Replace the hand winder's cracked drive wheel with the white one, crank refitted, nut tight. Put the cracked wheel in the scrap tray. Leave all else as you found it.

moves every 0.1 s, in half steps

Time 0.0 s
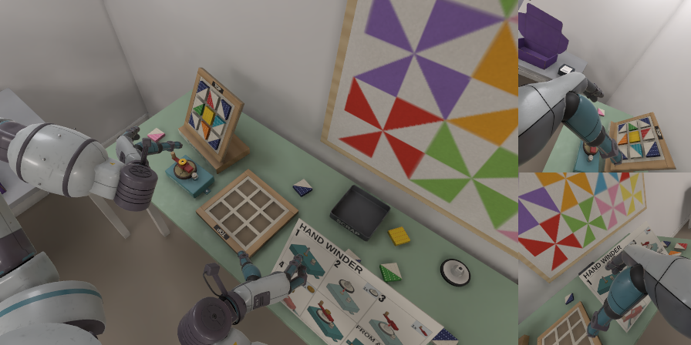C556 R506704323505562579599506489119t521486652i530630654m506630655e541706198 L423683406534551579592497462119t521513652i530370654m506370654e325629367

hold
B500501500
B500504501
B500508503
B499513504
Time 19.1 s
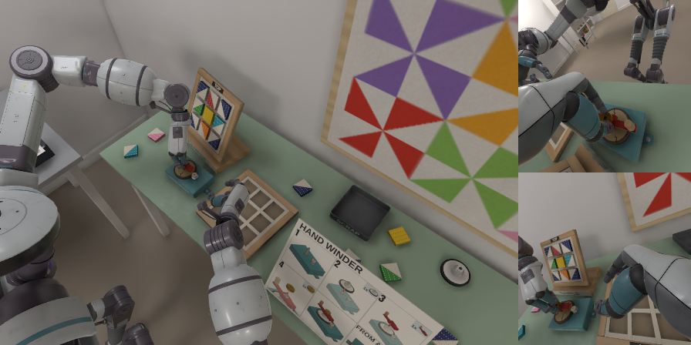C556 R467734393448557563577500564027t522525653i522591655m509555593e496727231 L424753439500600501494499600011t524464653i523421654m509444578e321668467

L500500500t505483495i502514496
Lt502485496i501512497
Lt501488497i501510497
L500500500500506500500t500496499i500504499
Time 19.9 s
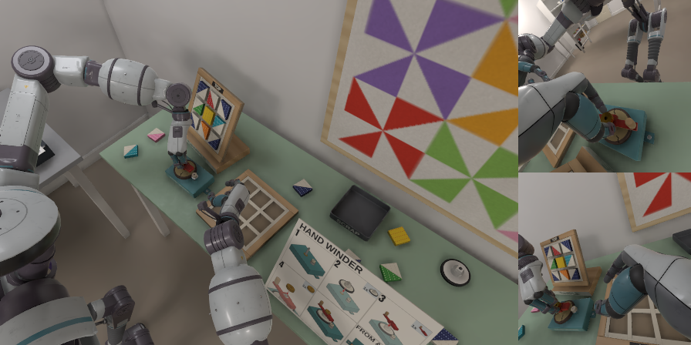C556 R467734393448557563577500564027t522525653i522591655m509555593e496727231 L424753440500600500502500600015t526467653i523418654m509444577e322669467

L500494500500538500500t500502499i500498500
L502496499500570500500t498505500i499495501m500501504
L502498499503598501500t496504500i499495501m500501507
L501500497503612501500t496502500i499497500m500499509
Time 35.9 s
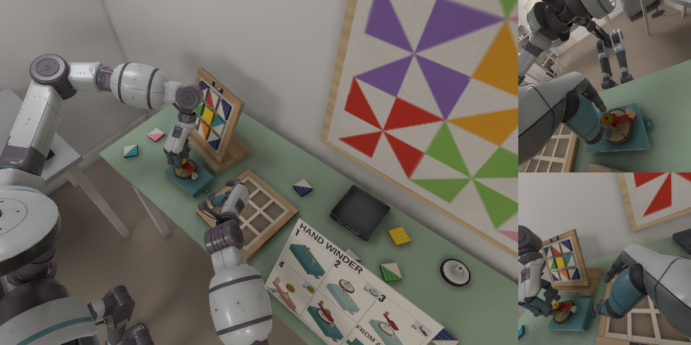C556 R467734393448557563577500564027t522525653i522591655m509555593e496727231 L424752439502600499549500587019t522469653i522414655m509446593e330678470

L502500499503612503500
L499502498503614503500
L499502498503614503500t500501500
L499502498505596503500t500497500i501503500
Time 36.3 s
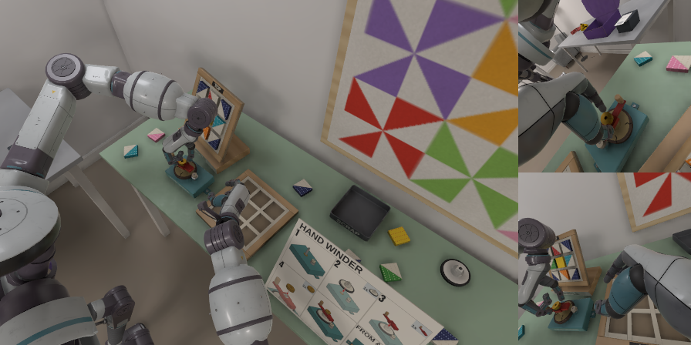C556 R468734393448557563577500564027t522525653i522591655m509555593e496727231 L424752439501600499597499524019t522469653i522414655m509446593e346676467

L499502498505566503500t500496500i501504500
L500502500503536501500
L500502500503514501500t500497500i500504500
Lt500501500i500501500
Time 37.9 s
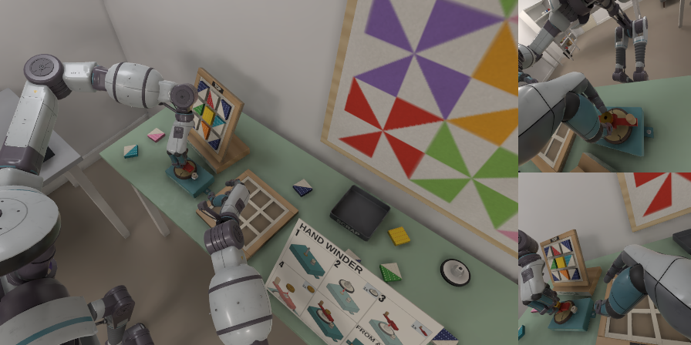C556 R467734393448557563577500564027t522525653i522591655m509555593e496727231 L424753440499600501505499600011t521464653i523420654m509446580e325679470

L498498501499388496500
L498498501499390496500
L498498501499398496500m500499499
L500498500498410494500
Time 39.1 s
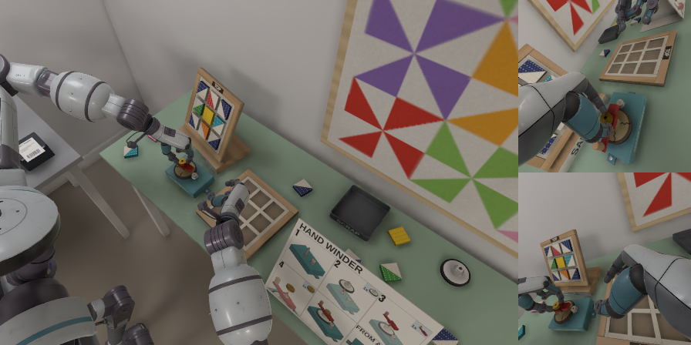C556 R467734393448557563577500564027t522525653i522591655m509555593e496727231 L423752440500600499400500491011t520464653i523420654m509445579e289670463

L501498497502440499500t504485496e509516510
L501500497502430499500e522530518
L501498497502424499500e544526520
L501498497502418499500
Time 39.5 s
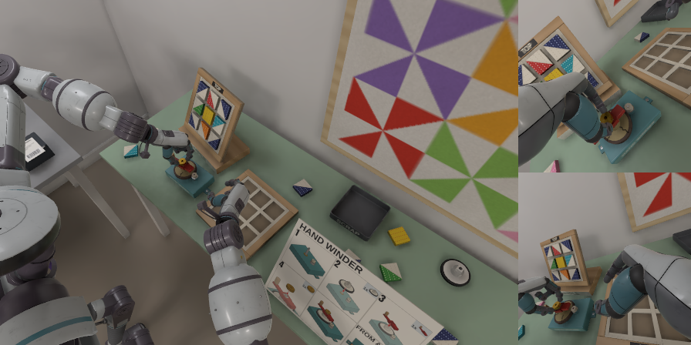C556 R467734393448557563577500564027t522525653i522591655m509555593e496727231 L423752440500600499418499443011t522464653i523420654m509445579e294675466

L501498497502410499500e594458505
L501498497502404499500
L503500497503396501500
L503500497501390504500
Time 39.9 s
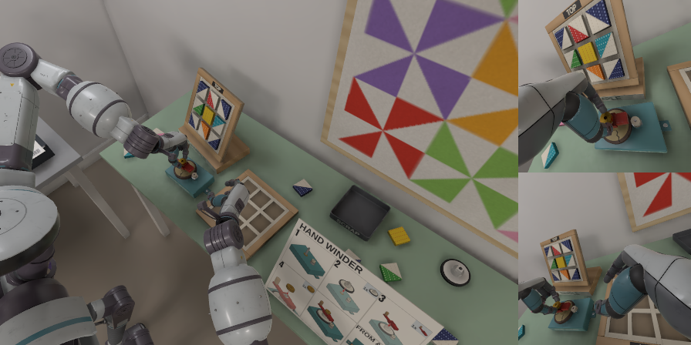C556 R467734393448557563577500564027t522525653i522591655m509555593e496727231 L423752440501600499476499403011t522464653i523420654m509445579e315665466

L503498497501388504500e644456477
L503498497503390503500t502488497i502512497
L504500499503414503500t501495499i501505499
L504500499501444504500t500501500i500499500
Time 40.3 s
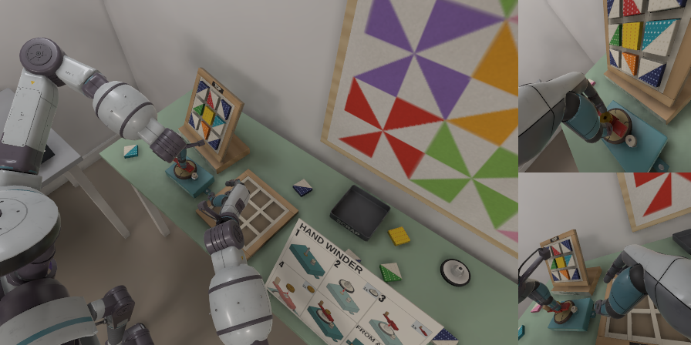C556 R468734393448557563577500564027t522525653i522591655m509555593e496727231 L423752439501600500543499410012t521464653i523419654m509445579e338658462

L502498499501470502500
L502500499501490502500t501501500
L500500500501512502500t501501500i500500499e495506504
L500498500501534502500t501502500i500499500
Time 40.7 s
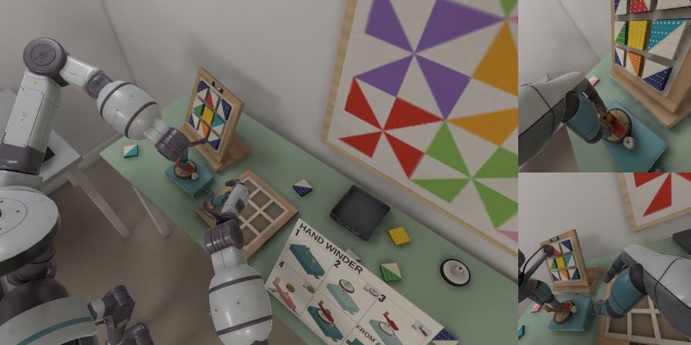C556 R468734393448557563577500564027t522525653i522591655m509555593e496727231 L424752439500600500545500411015t521466653i523417654m509445579e341658461

L498496501500566500500
L498496501500594500500e407516518
L498496501500608500500t500502500m500501504
L498498501499612498500i500499500m500501508
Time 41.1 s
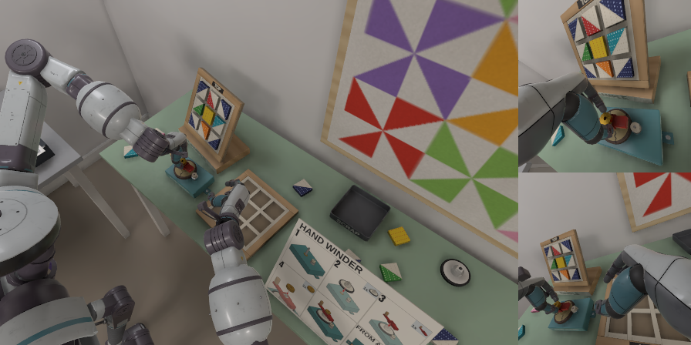C556 R467734393448557563577500564027t522525653i522591655m509555593e496727231 L424752439498600500479500402017t522468653i523416655m509445581e325661464

L498498501499608496500m500502509e353564520
L498500501499602496500t500501500m499500508
L499500503499594496500m499500506e384546498
L499500503499584496500m500500503e410514486
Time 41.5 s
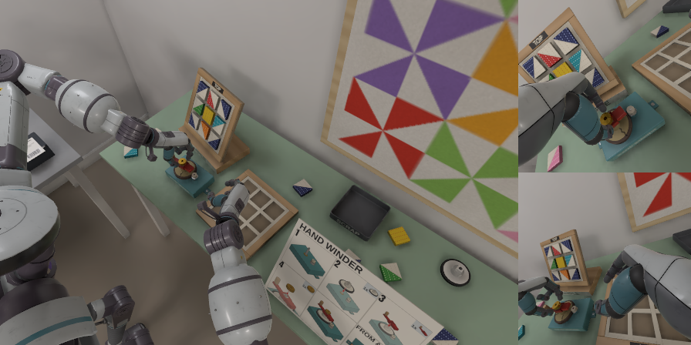C556 R467734393448557563577500564027t522525653i522591655m509555593e496727231 L423752440499600501420499441018t521469653i523415655m508446591e300671466

L501498502499578496500m500499502e431494481
L500498500497572499500i499499500
L500498500497564499500m500499501e469506493
L501500502497560499500m500500501
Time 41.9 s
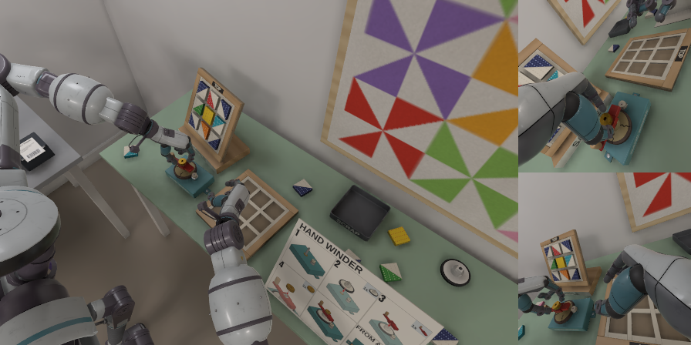C556 R467734393448557563577500564027t522525653i522591655m509555593e496727231 L423751439499600501401500487019t521469653i522414655m509445592e290670464

L501500504497560499500
L501500502497560499500
L503500501497560499500
L503500501498560501500
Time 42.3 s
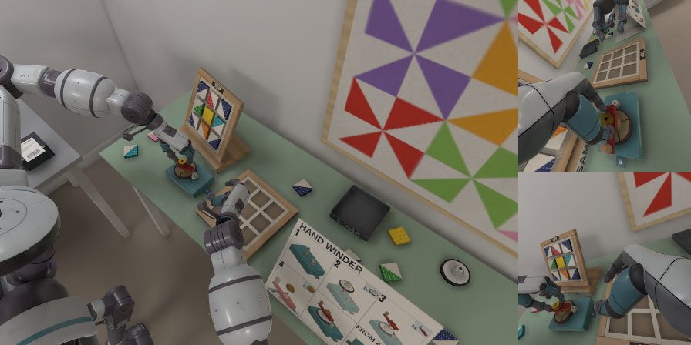C556 R467734393448557563577500564027t522525653i522591655m509555593e496727231 L424751440501600501405500530019t521469653i522414655m509446593e289674465

L502500499498562501500
L502500499498568501500
L500502500499574503500
L500500500499580503500
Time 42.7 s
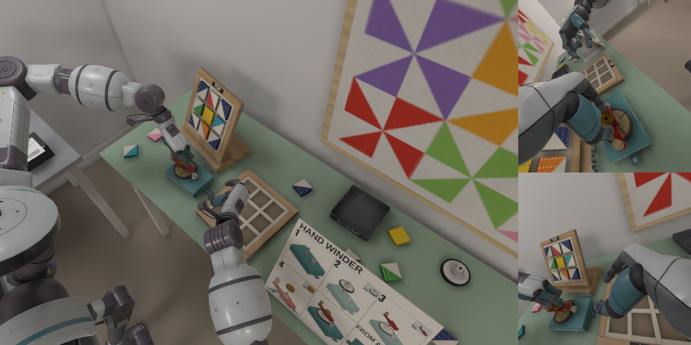C556 R467734393448557563577500564027t522525653i522591655m509555593e496727231 L424752440501600502432499573019t521469653i522414655m509446593e297678468

L502500499499592503500
L504500499499604503500
L503502497499610504500
L503502497499612504500
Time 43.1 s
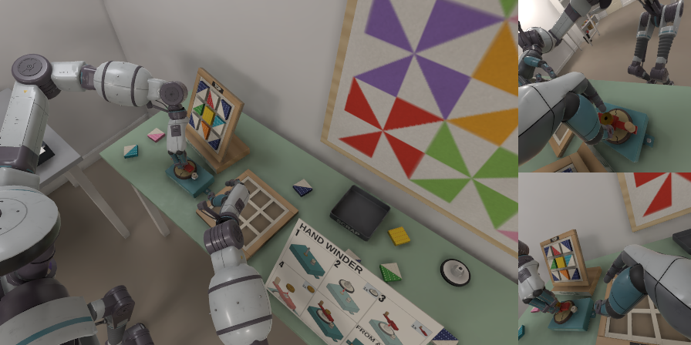C556 R467734393448557563577500564027t522525653i522591655m509555593e496727231 L424752440502600501500499600019t521469653i522414655m509446593e316678470

L501500497499614504500
L501500497501614504500e612494491
L501500497503614503500
L501500497503612503500
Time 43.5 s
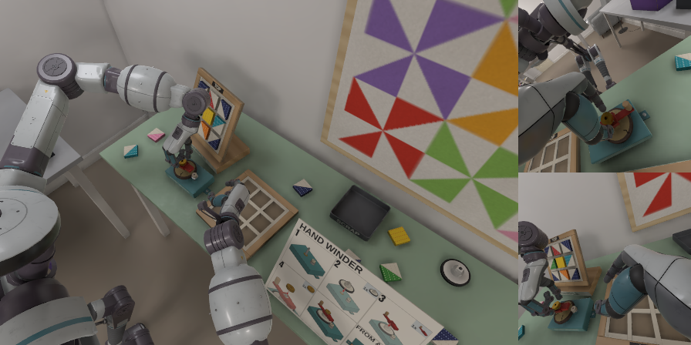C556 R467734393448557563577500564027t522525653i522591655m509555593e496727231 L424752440502600499574499568019t521469653i522414655m509446593e337677469

L499502498504612505500
L499502498503606503500i500502500
L499502498503582503500t500497500i501504500e533498492
L499502498503552503500i501504500
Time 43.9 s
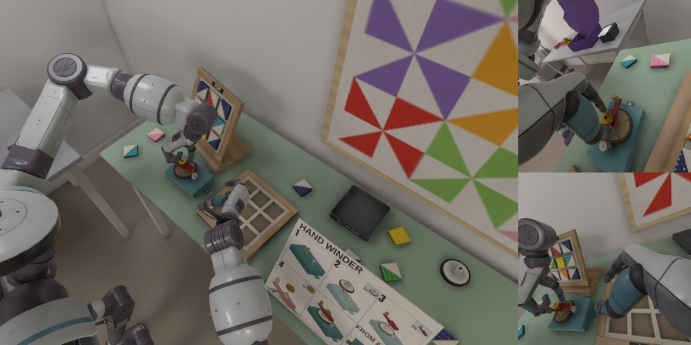C556 R467734393448557563577500564027t522525653i522591655m509555593e496727231 L424752439501600499600499507016t522468653i523416655m509446593e348675466

L500502500503524501500i501504500
Lt500497500i500504500
Lt500498501i499500500
Lt500497501
L500500500500496500500t500496499i501507498m500500499
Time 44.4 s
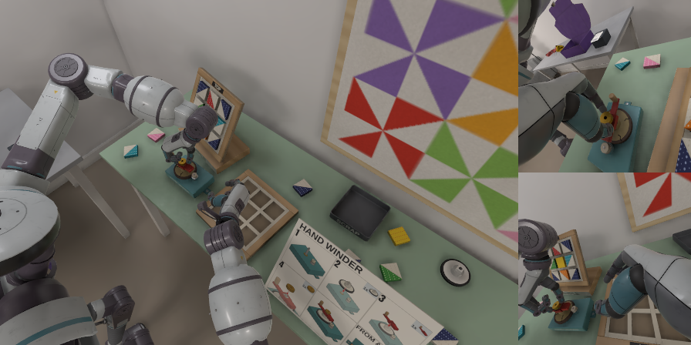C556 R467734393448557563577500564027t522525653i522591655m509555593e496727231 L424752439500600500600500501014t522465654i523417655m509446593e349675466

L500500500500484500500t500490497i502515497m500501496
L500500500500462500500t501485495i503519495
L500500500500428500500m500500496
L503500501500402500500t503483496i503518495m500500496
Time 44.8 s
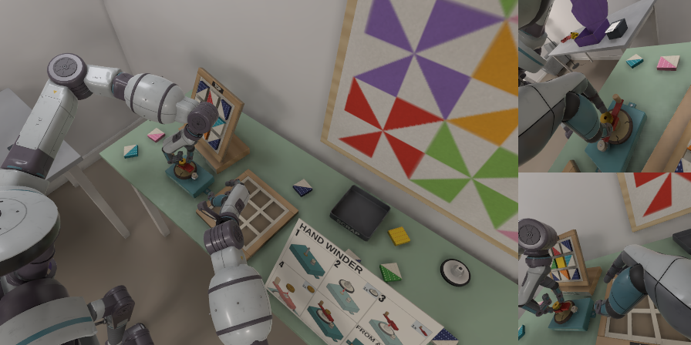C556 R467734393448557563577500564027t522525653i522591655m509555593e496727231 L424752439500600501596500529011t520464653i523420655m509446589e347675467

L501500502497390499500m500500496
L501498502497386499500i502517495m500500496
L501498502497386499500m500500496e409520518
L501500502497386499500
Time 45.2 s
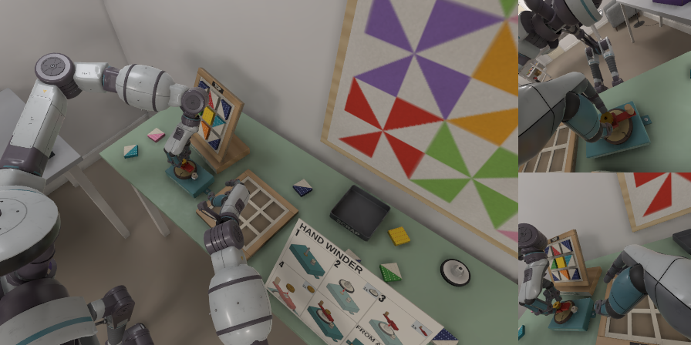C556 R467734393448557563577500564027t522525653i522591655m509555593e496727231 L424752439499600501545499590011t520464653i523421655m509446584e333677469

L499500503497386497500t503483495m500500496
L499498503499388496500
L498498501499390496500
L498500501499392496500t504483495m500498498
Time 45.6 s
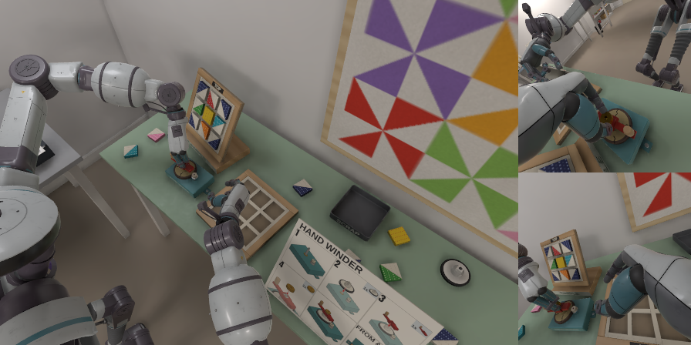C556 R467734393448557563577500564027t522525653i522591655m509555593e496727231 L424752440498600501465498594011t520465653i523421655m509446580e311679470

L498498501499402496500
L498498501499414496500
L497498499499424496500
L497498499501432496500
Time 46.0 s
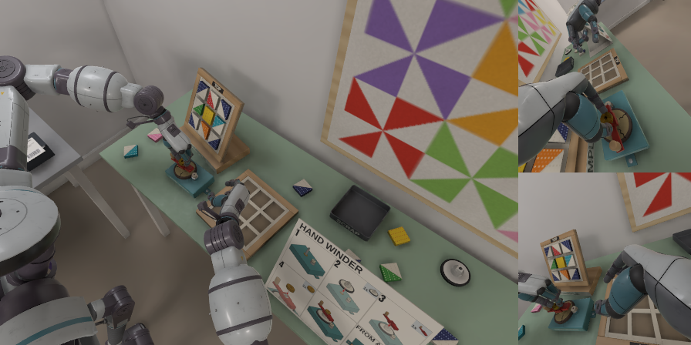C556 R467734393448557563577500564027t522525653i522591655m509555593e496727231 L424752440499600500416499554012t520464653i523421655m509444578e294677467

L499498498501436496500
L499498498501440497500e472474485
L499498498501440497500
L499500498502440499500
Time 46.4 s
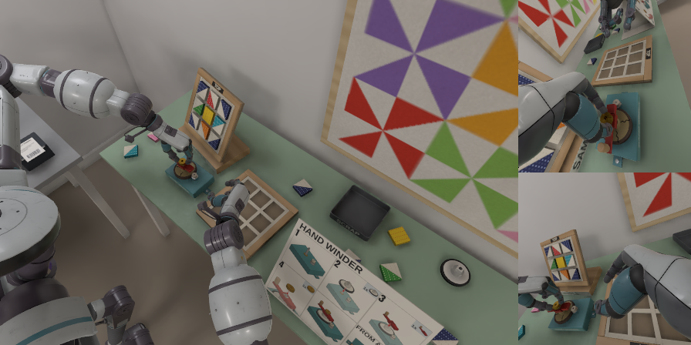C556 R467734393448557563577500564027t522525653i522591655m509555593e496727231 L424752440500600500401500512012t520464653i523421654m509444578e289672464

L499498496502442499500e503482495
L499498496502442499500e508512506
L499500498502436499500t505483496i502516496e513528515
L499500498502426499500e533530519
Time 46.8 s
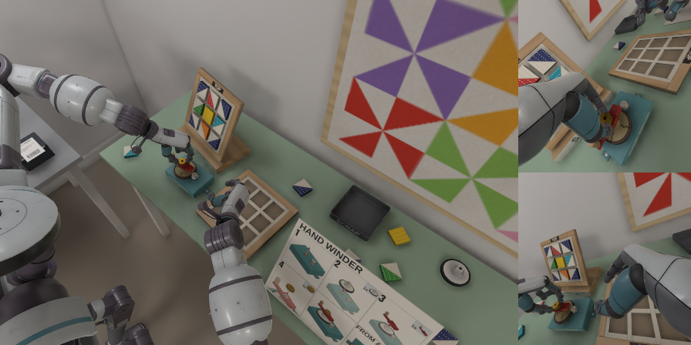C556 R467734393448557563577500564027t522525653i522591655m509555593e496727231 L423752440500600499405499468011t520464653i523421655m509444578e291672465

L499498498502420499500e553510517
L501500497502414499500
L501500497502408499500t504487497i502514496
L501500497503400501500t504490498i502511497e627436492
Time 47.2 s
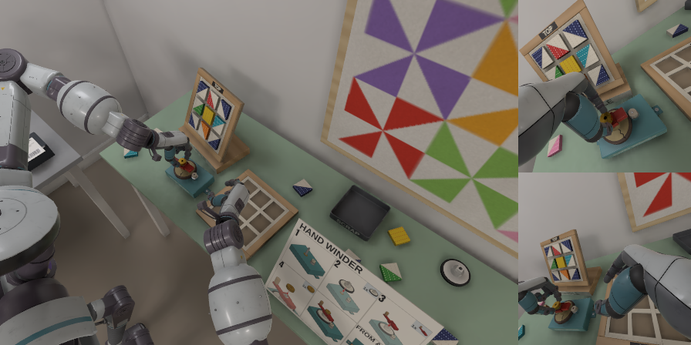C556 R467734393448557563577500564027t522525653i522591655m509555593e496727231 L423752440501600499441500419011t521464653i523420655m509444578e305669466

L501500497501394502500t503492498i501509498
L503500497501388504500t503492498i501508498
L503500497501386504500e641462475
L503500497501400504500t502495499i501504499
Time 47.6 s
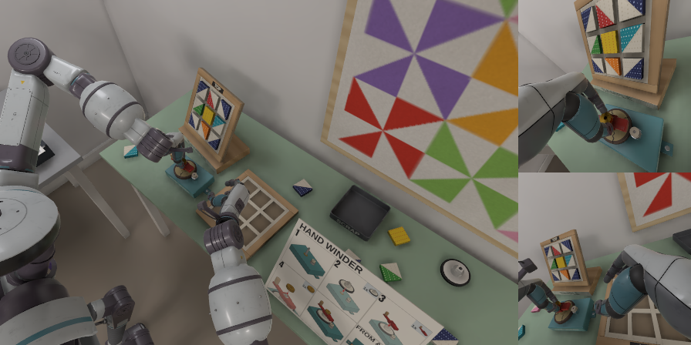C556 R467734393448557563577500564027t522525653i522591655m509555593e496727231 L423752440502600499517499401012t522464653i523419655m509444578e332659463

L501500497501428504500t500499500i500501500
L499500498501458504500t500501500i500501500
L499500498501482504500t500501500i500500499
L500500500501502502500t500502500i500500499
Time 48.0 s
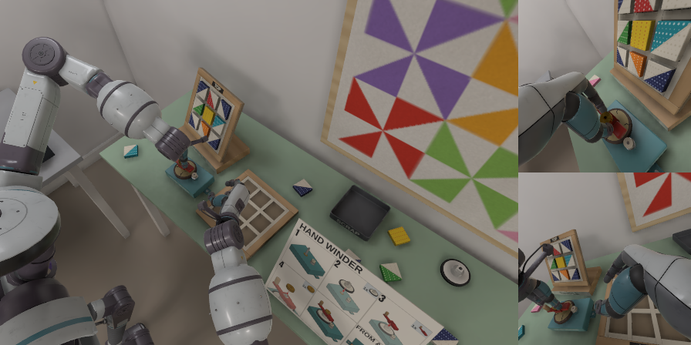C556 R467734393448557563577500564027t522525653i522591655m509555593e496727231 L423752439501600500551500414014t522465653i523418655m509444578e342657461

L500500500501522502500i500499500e487504504
L500498500501548502500t500505500i499496500
L500498500500580500500t500503500
L498496501499604498500m500500501e389524522
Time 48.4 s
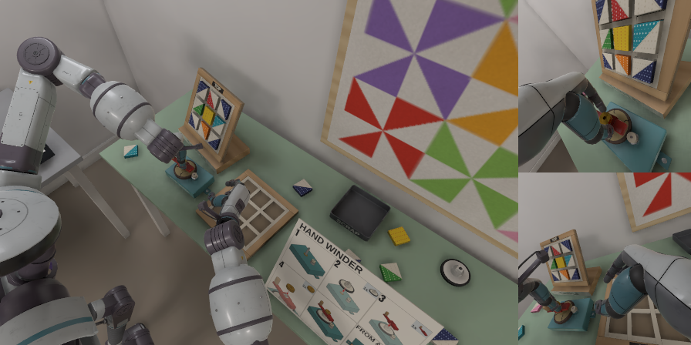C556 R468734393448557563577500564027t522525653i522591655m509555593e496727231 L424752439499600500519500402019t522469653i522414655m509444578e334658462

L496498501499612498500t500501500i500499500m500501506
L497498503501610497500m500500507e358558523
L498498501501606497500i500501500m500500507
L500498500499600498500m500500504
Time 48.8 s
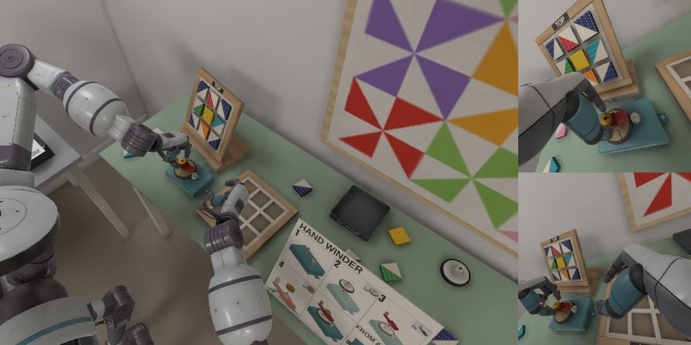C556 R467734393448557563577500564027t522525653i522591655m509555593e496727231 L423752440498600501443500418020t521470653i522413655m509444585e308667466

L501498502497588497500m500499504e395530493
L501498502497580497500m500500503e421498482
L500498500497574497500m500500503e443496484
L500500500497568499500m500500502
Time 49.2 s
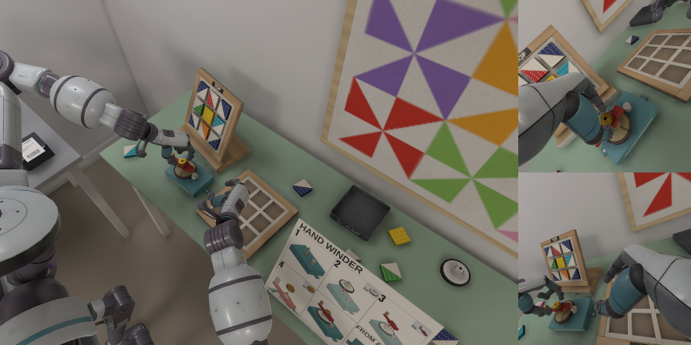C556 R467734393448557563577500564027t522525653i522591655m509555593e496727231 L423751439499600501407499465020t521470653i522414655m509445589e292669464

L501500502497562499500m500500502e474508496
L501500504497560499500m500500502
L501498502497560499500
L501500502497560499500m500501502
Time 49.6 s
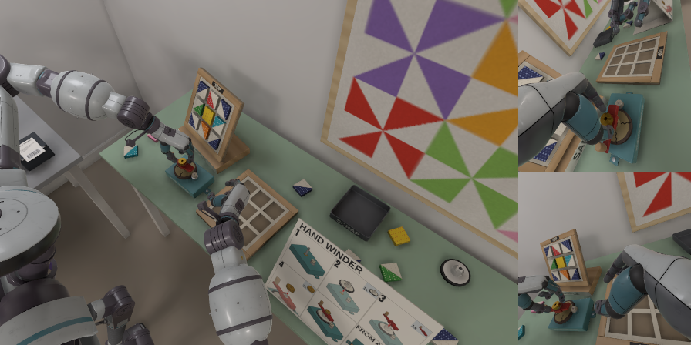C556 R467734393448557563577500564027t522525653i522591655m509555593e496727231 L423751440499600501400499509020t521470653i522414655m509445592e289671464

L501500502497560499500
L503500501498560501500
L503500501498566501500
L502502499498572501500
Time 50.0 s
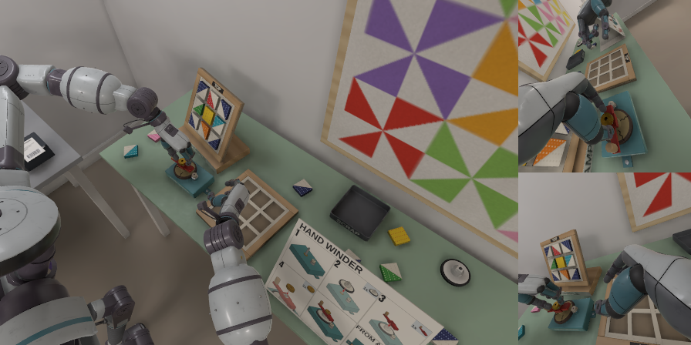C556 R467734393448557563577500564027t522525653i522591655m509555593e496727231 L424751440500600501414500552019t521470653i522414655m509446593e293676466

L502502499498576501500
L502500499499586503500
L502500499499598503500
L503500497499608503500
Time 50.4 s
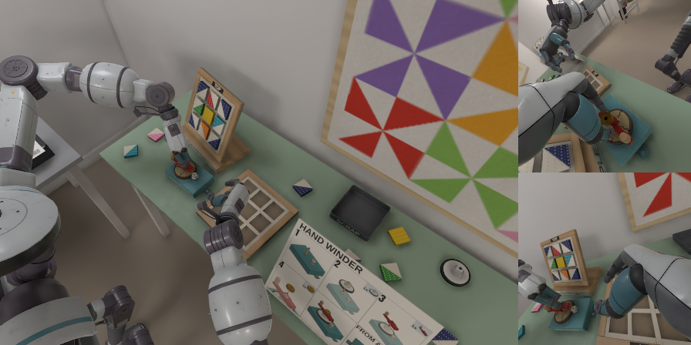C556 R467734393448557563577500564027t522525653i522591655m509555593e496727231 L424751440501600501461500592019t521470653i522414655m509446593e307679470

L501502497499612504500
L501502497501614504500
L501502497501614504500
L501502497501612504500
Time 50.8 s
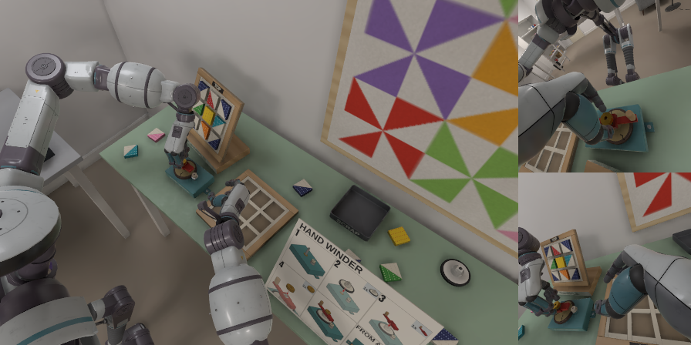C556 R467734393448557563577500564027t522525653i522591655m509555593e496727231 L424752439502600500540499591019t521470653i522414655m509446593e330677470

L502502499503612503500e594494486
L502502499503614503500
L499504498503614503500i500501500
L499502498503594503500t500497500i501504500
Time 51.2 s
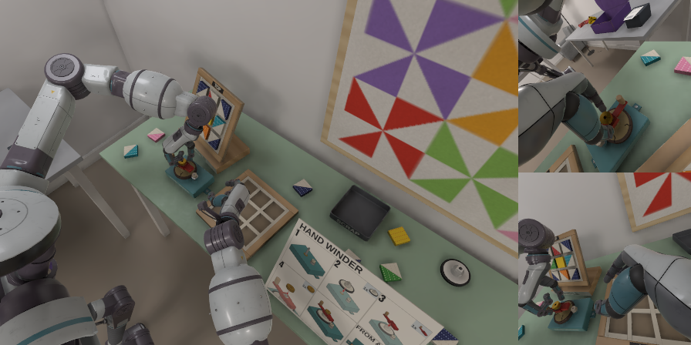C556 R468734393448557563577500564027t522525653i522591655m509555593e496727231 L424752439501600499595499533019t521470653i522414655m509446593e346676467

L499502498505566503500t500496500i501506500
L500502500504536501500t500496500
L500502500503514501500t500496500i500501500
Lt500501500i500503499
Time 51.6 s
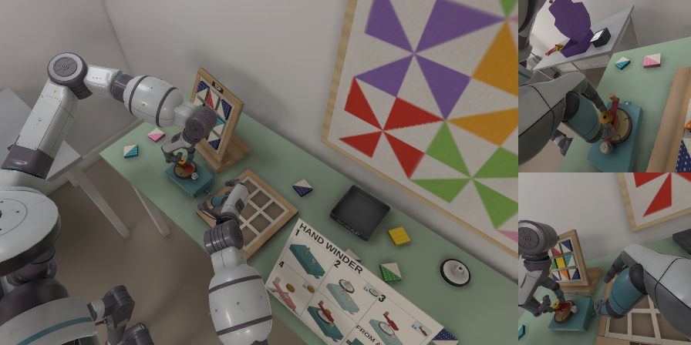C556 R467734393448557563577500564027t522525653i522591655m509555593e496727231 L424753439501600500600499501013t522466653i523418655m509446593e349674466

Lt500496499i501508498m500500498
Lt501489497i502514496m500501496
L500500500500490500500t501485496i503518495
L502500499500474500500t501487497i502516496m500500496
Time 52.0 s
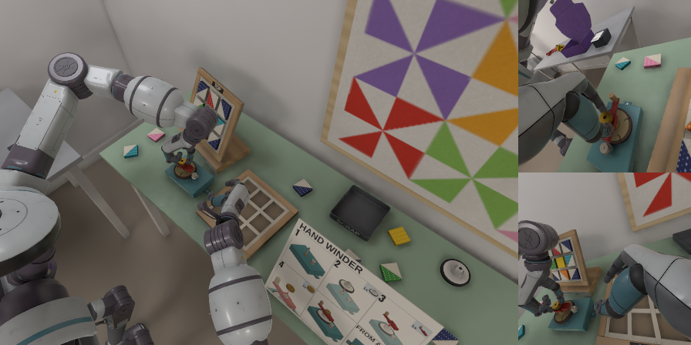C556 R467734393448557563577500564027t522525653i522591655m509555593e496727231 L423753439500600500600500504011t522464652i523420654m509446590e349674466

L502498499500446500500m500500496e485510507
L503498501499414498500i502514496m500500496
L501500502497394499500t501488497m500500496
L501498502497388499500m500500496
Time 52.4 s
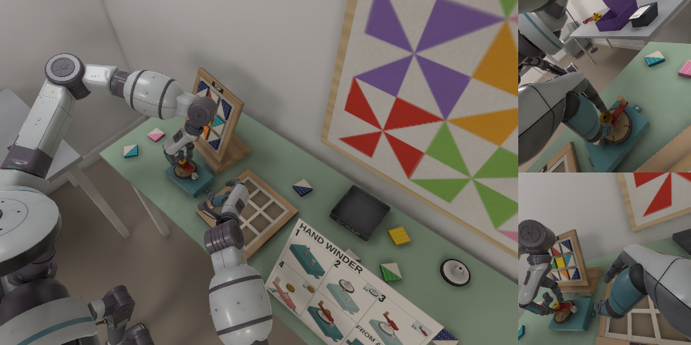C556 R467734393448557563577500564027t522525653i522591655m509555593e496727231 L424753439500600501583499556011t521464653i523420655m509446585e343676467

L501498502497386499500m500500496
L501500502497386499500
L501498502497386497500t502488497m500499497
L501498502499386496500
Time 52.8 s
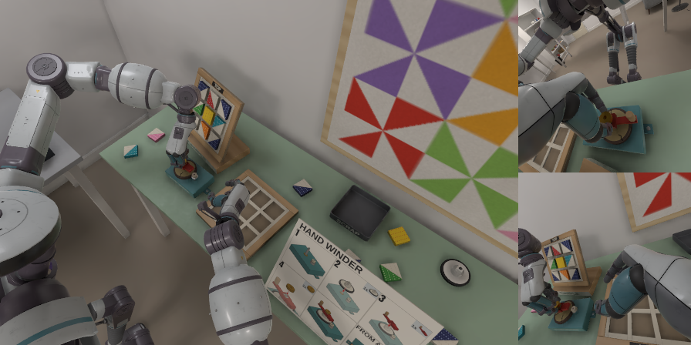C556 R467734393448557563577500564027t522525653i522591655m509555593e496727231 L424753439499600501516499599011t521464653i524420655m509446581e325677470

L498498501499386496500e379518502
L498500501497390497500
L498500501496398495500
L498498501498410494500
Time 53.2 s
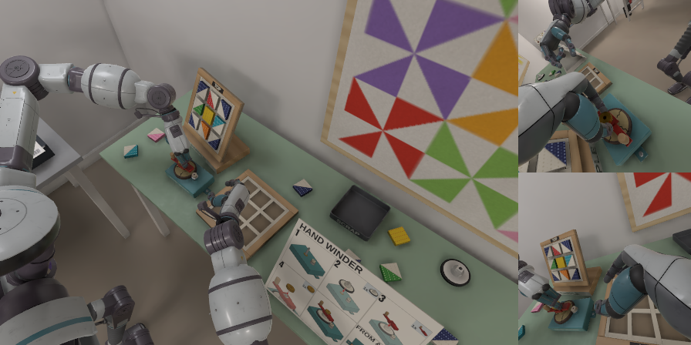C556 R467734393448557563577500564027t522525653i522591655m509555593e496727231 L424753440498600500441499581011t521465653i524421654m509445579e303679469

L498498501499418496500
L499498498499426496500
L499498498501434496500
L497498499501438497500t503488497i501512497m500499499
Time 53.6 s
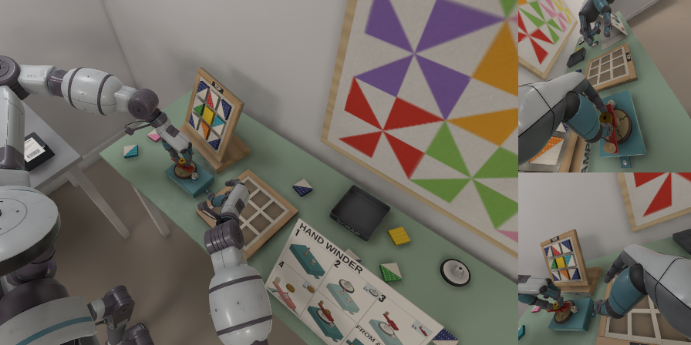C556 R467734393448557563577500564027t522525653i522591655m509555593e496727231 L424753440499600500408500538011t521465653i524421654m509445579e291675466

L499498498501440497500
L499500498502442499500e490472488
L499500498500442500500
L499500498500442500500e504492499
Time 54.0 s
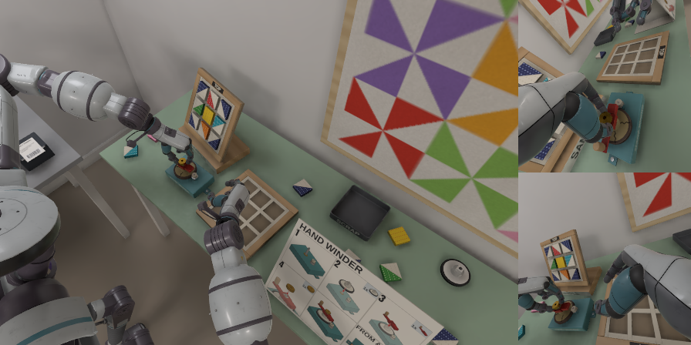C556 R467734393448557563577500564027t522525653i522591655m509555593e496727231 L424753440499600499400499496012t521465653i523421655m509444579e290669463

L499500496502440499500e507514508
L499500498502434499500e520532517
L499500498502424499500e539526519
L499500498502418499500e563498514
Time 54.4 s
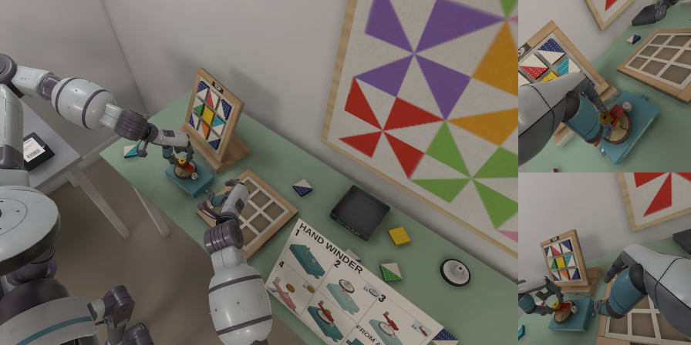C556 R467734393448557563577500564027t522525653i522591655m509555593e496727231 L423753440500600499413499450012t521464653i523420655m509444579e294674466

L501500496502412499500
L501500496502404499500
L501500497503396501500e637436489
L503500497501392504500
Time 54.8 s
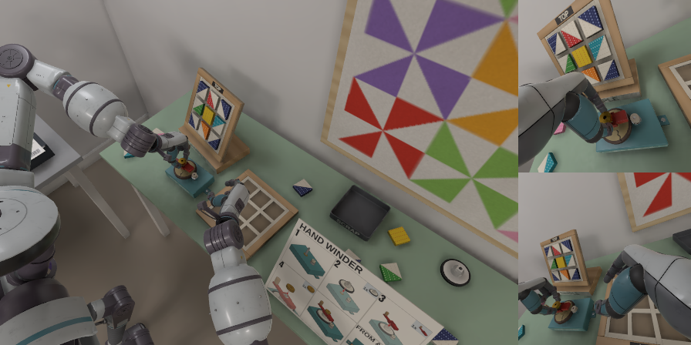C556 R467734393448557563577500564027t522525653i522591655m509555593e496727231 L423753440501600499465499406012t522464653i523420655m509444579e314665466

L503500497501388504500
L503500497501388504500e631470476
L503500497503410503500
L501500497501440504500
